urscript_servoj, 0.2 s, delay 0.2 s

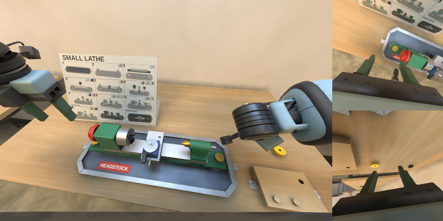R joints 144 46 -125 136 71 -106 -27, 412 -328 91, 28 -64 -71, 92 39 1, 58. L joints 141 65 -88 122 110 -103 -120, 397 298 211, 1 0 -100, 1 -100 0, 69. Torso joints 396. Base. Head 0 46. Camera 198 1 441, 69 0 -72, 0 -100 0
servoj([2.5068, 0.7982, -2.1841, 2.3781, 1.2369, -1.8513, -0.4653]) # right
rq_move(122) # right
servoj([2.4576, 1.1260, -1.5366, 2.1253, 1.9273, -1.8062, -2.0894]) # left
rq_move(96) # left
set_torso([0.396])
set_base([0.000, 0.000, 0.0000])
set_head([0.0014, 0.8084])

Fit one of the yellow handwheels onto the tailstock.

servoj([2.5073, 0.7950, -2.1820, 2.3802, 1.2408, -1.8537, -0.4611]) # right
servoj([2.4583, 1.1310, -1.5361, 2.1280, 1.9275, -1.8073, -2.0911]) # left
set_base([0.024, -0.051, -0.1140])
set_head([-0.0001, 0.8085])
